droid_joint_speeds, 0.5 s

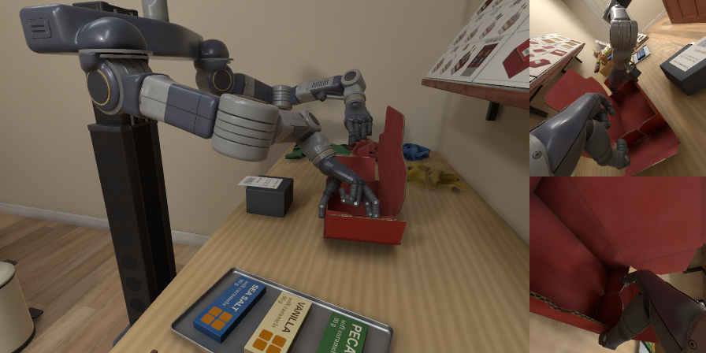R joints 12 79 -100 87 35 -95 77, 531 -73 56, 3 -40 -92, 100 -8 6, 96, tips 16 -9 122, 24 108 123, 6 106 125, -9 40 66, -22 39 59. L joints 51 76 -74 74 114 -77 -68, 532 181 157, 10 -19 -98, -8 98 -20, 31, tips 16 -15 107, 16 -79 108, 7 -43 74, -10 -40 66, -22 -40 59. Torso joints 531. Base. Camera 525 -714 378, -27 90 -34, 96 28 -1

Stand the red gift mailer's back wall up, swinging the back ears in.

[0.00, 0.00, 0.00, 0.00, 0.00, 0.00, 0.00, 0.09, -0.003, 0.001, 0.001, 0.000, 0.000, 0.000, 0.000, 0.000, 0.000, 0.000, 0.000, 0.000, 0.000, 0.000, 0.000, 0.04, 0.05, 0.02, -0.11, 0.06, -0.19, -0.03, 0.68, 0.000, 0.000, 0.000, 0.000, 0.000, 0.000, 0.000, 0.000, 0.000, 0.000, 0.000, 0.000, 0.000, 0.000, 0.000, 0.000, 0.000, 0.000, 0.000]
